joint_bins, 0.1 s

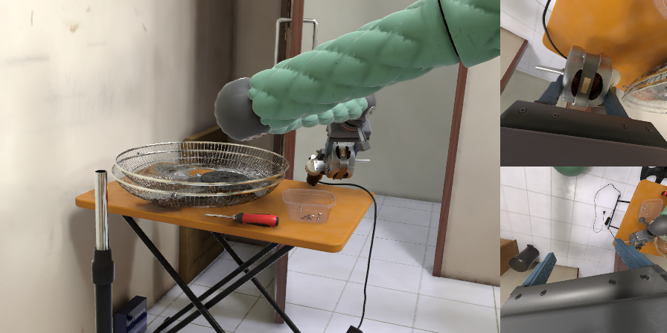R joints 105 30 -83 112 -73 98 -96, 641 4 1150, 0 0 -100, 0 100 0, 110. L joints 47 53 -61 103 34 -62 54, 861 341 732, 63 2 -78, -3 100 0, 67. Torso joints 609. Camera -742 747 1093, 97 -9 -25, -8 -100 4

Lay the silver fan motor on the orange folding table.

128 128 128 128 128 128 128 255 124 129 128 129 124 130 130 62 128
